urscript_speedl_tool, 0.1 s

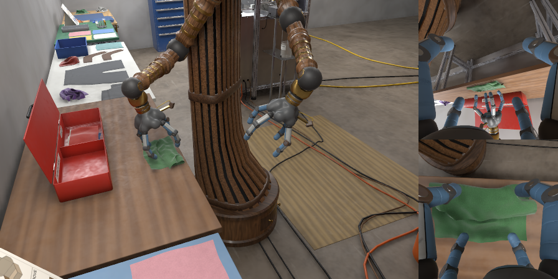R -226 688 1145, 28 95 12, -35 22 -91, 130, tips 0 -75 179, 74 0 179, 0 74 179, -74 0 179. L 192 616 1057, -51 86 10, 45 36 -81, 160, tips 0 89 179, 90 0 179, 0 -90 179, -90 0 179. Base. Camera 1599, -2 51 86, 100 3 0

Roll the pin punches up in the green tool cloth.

speedl(in_tool([-0.012, 0.008, 0.052, 0.02, 0.02, 0.02]), a=5) # right
rq_move(85) # right
set_thumb([0.000, 0.000, 0.000]) # right
set_index([0.000, 0.000, 0.000]) # right
set_middle([0.000, 0.000, 0.000]) # right
set_ring([0.000, 0.000, 0.000]) # right
speedl(in_tool([0.000, 0.000, 0.000, 0.00, 0.00, 0.00]), a=5) # left
rq_move(47) # left
set_thumb([0.000, 0.000, 0.000]) # left
set_index([0.000, 0.000, 0.000]) # left
set_middle([0.000, 0.000, 0.000]) # left
set_ring([0.000, 0.000, 0.000]) # left
set_base([0.000, 0.000, 0.00])
